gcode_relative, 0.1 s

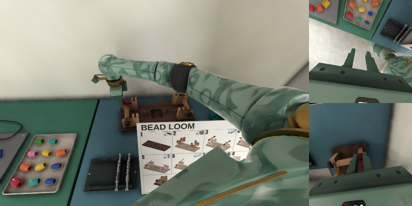R 570 -119 93, 0 0 -100, 93 -36 0, 15. L 342 312 310, -7 0 -100, -35 -94 2, 32. Base. Head -31 50. Camera 106 -39 610, 55 -32 -77, -51 -86 0

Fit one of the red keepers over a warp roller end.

T1 G91 G1 X-0.7 Y0.4 Z-2.6 A0.0 B0.0 C0.0 S0.0
